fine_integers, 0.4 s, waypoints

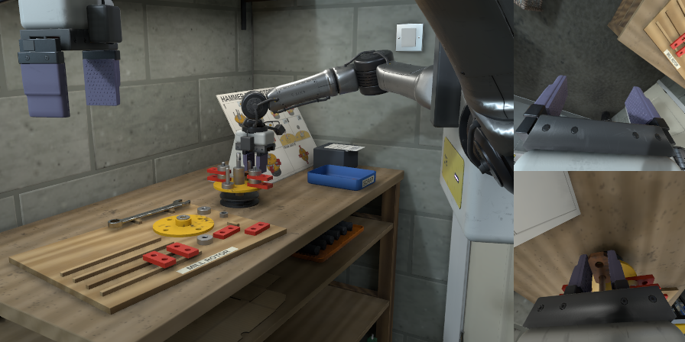R 521 -521 78, 0 0 -100, -93 36 0, 28. L 516 347 352, 0 0 -100, 0 -100 0, 94. Base. Camera 214 846 404, 21 -95 -23, -98 -21 -1
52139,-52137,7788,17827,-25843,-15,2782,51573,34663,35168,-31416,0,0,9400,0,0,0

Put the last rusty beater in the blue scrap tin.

51713,-52561,13193,17839,-25843,-20,82,51568,34661,35170,-31416,0,0,9400,1,2,0
